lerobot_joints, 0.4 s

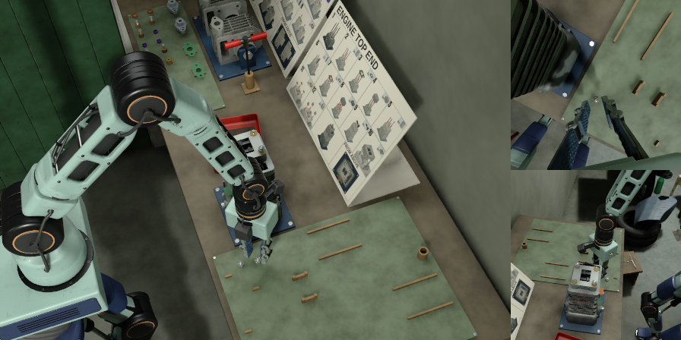R joints 5 39 3 122 -5 20 -43, 431 -15 49, 0 0 -100, 71 -70 0, 30. Torso joints 400. Base. Camera 258 -830 1469, 14 58 -80, 95 -31 -7
{"j1.pos": 4.6, "j2.pos": 38.9, "j3.pos": 2.9, "j4.pos": 121.6, "j5.pos": -5.4, "j6.pos": 19.7, "j7.pos": -42.7, "grip.pos": 21, "t1.pos": 399.9, "forward.pos": 0.0, "left.pos": 0.0, "turn_left.pos": 0.0}

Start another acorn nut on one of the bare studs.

{"j1.pos": 4.5, "j2.pos": 39.2, "j3.pos": 2.7, "j4.pos": 121.7, "j5.pos": -5.5, "j6.pos": 19.0, "j7.pos": -42.7, "grip.pos": 17, "t1.pos": 399.8, "forward.pos": 0.0, "left.pos": 0.0, "turn_left.pos": 0.0}
